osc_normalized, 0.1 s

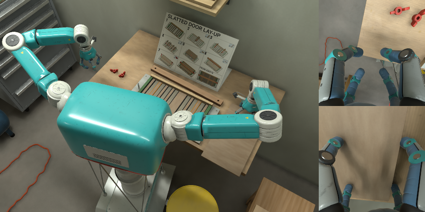R 338 -550 817, -10 2 -99, 48 -87 -6, 120, tips 0 -67 123, 66 0 123, 0 67 123, -67 0 123. L 358 292 934, 1 0 -100, 71 -71 1, 44, tips 0 29 123, 29 0 123, 0 -29 123, -29 0 123. Base. Camera -460 -362 2005, 52 18 -84, 29 -96 -3

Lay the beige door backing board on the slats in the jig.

[-0.030, 0.010, 0.015, 0.000, 0.000, 0.000, -0.89, 0.000, 0.000, 0.000, 0.000, 0.000, 0.000, 0.000, 0.000, 0.000, 0.000, 0.000, 0.000, 0.000, 0.000, 0.000, 0.000, 0.000, 0.000, 0.30, 0.000, 0.000, 0.000, 0.000, 0.000, 0.000, 0.000, 0.000, 0.000, 0.000, 0.000, 0.000, 0.000, 0.000, 0.000]
